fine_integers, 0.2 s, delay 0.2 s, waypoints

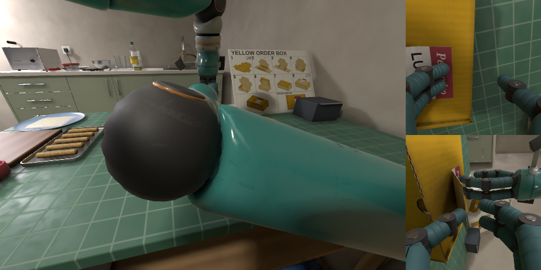R 510 -13 124, 97 -16 -20, 20 0 98, 14, tips 0 -17 146, 12 15 147, -12 14 146. L 647 -13 99, 17 0 -99, 99 -1 17, 61, tips 0 39 145, 12 -37 147, -12 -42 146. Base. Head 0 26. Camera 194 0 219, 90 0 -43, 0 -100 0
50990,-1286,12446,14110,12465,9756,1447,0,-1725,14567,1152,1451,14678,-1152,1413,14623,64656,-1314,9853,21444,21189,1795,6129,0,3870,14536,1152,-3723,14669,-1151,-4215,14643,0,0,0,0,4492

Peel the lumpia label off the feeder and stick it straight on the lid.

50842,-1208,12525,14129,12483,9772,968,0,-1365,14459,1152,1462,14674,-1151,1425,14619,65150,-1101,8453,21192,21221,2207,4566,0,3891,14536,1151,-3807,14671,-1151,-2915,14743,9,-1,2,20,4478
